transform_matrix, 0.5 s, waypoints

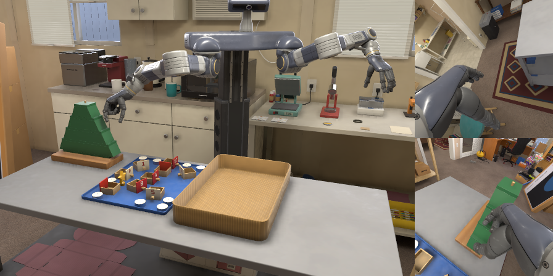R 53 -626 202, 34 -19 -92, -45 -89 2, 28, tips 15 17 124, 15 77 125, 6 44 74, -10 40 66, -21 39 59. L 367 472 335, 0 0 -100, -100 0 0, 96, tips 15 12 123, 21 -106 124, 4 -106 125, -13 -107 122, -28 -104 102. Base. Camera 1630 -737 629, -90 31 -32, 32 95 0
right matrix: 0.825 -0.453 0.338 0.053 -0.412 -0.892 -0.188 -0.626 0.387 0.016 -0.922 0.202; gripper: 0.028; thumb: 0.015 0.017 0.124; index: 0.015 0.077 0.125; middle: 0.006 0.044 0.074; ring: -0.010 0.040 0.066; little: -0.021 0.039 0.059
left matrix: 0.000 -1.000 -0.001 0.367 -1.000 0.000 0.002 0.472 -0.002 0.001 -1.000 0.335; gripper: 0.096; thumb: 0.015 0.012 0.123; index: 0.021 -0.106 0.124; middle: 0.004 -0.106 0.125; ring: -0.013 -0.107 0.122; little: -0.028 -0.104 0.102
base: 0.000 0.000 0.000

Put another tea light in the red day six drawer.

right matrix: 0.897 -0.407 0.172 0.218 -0.397 -0.913 -0.091 -0.675 0.194 0.014 -0.981 0.138; gripper: 0.029; thumb: 0.015 0.017 0.125
left matrix: 0.000 -1.000 0.001 0.366 -1.000 0.000 0.002 0.472 -0.002 -0.001 -1.000 0.336
